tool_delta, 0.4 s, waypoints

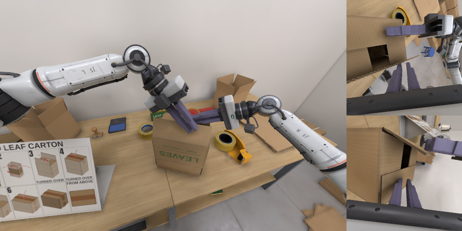R 91 336 389, -85 45 26, -44 -89 12, 12. L 62 283 285, 60 79 -15, 77 -61 -17, 14. Base. Camera 589, 0 63 78, 100 0 0

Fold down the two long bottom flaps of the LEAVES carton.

R502490506502501501501 L542475530500501500501 B500500500
